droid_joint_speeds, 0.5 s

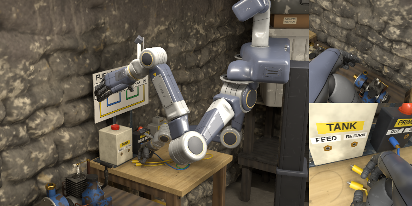R joints -29 17 30 69 -37 -48 81, 585 -212 21, 36 21 -91, 50 -86 0, 13, tips 17 27 106, 17 67 108, 6 43 74, -10 40 66, -21 39 59. L joints 62 72 -33 104 71 -94 65, 504 290 516, 30 -64 -70, -89 -46 4, 96, tips 15 12 123, 21 -106 124, 4 -106 125, -13 -107 122, -28 -104 102. Torso joints 739. Base. Camera -56 1700 907, 27 -92 -28, -96 -28 0

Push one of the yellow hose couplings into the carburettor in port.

[0.01, 0.00, -0.01, -0.12, -0.05, 0.11, 0.07, 0.87, 0.000, 0.000, 0.000, 0.000, 0.000, 0.000, 0.000, 0.000, 0.000, 0.000, 0.000, 0.000, 0.000, 0.000, 0.000, 0.00, 0.00, 0.00, 0.00, 0.00, 0.00, 0.00, 0.00, 0.000, 0.000, 0.000, 0.000, 0.000, 0.000, 0.000, 0.000, 0.000, 0.000, 0.000, 0.000, 0.000, 0.000, 0.000, 0.000, 0.000, 0.000, 0.000]
